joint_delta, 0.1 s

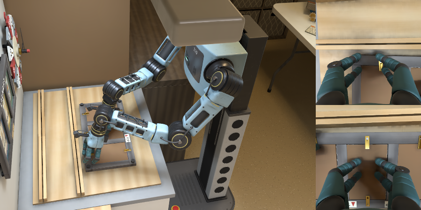R joints 31 -7 -39 79 5 -96 131, 508 7 45, 25 0 -97, -2 -100 -1, 29, tips 19 -23 131, 19 23 131, -19 22 132, -19 -24 132. L joints 31 6 -22 80 7 -91 108, 580 168 49, 31 6 -95, -2 -100 -7, 30, tips 19 23 131, 19 -23 131, -19 -23 131, -19 40 132. Torso joints 708. Base. Camera 627 1215 1233, -22 -72 -65, -97 24 6

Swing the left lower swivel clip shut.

R492504494486494523503501t500499500i500500500m500498501r500504500 L503501495492496498495500i500500499m500500500r500469495 T499 B500500500
